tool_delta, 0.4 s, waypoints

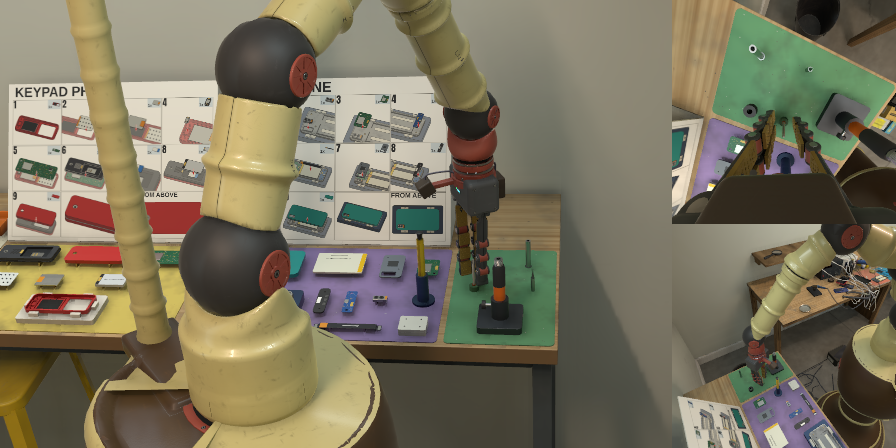R 139 980 1567, 0 100 0, 26 0 -97, 28. Camera 1021, -5 49 87, 100 10 0

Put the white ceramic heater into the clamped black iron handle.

R500500500500500500472
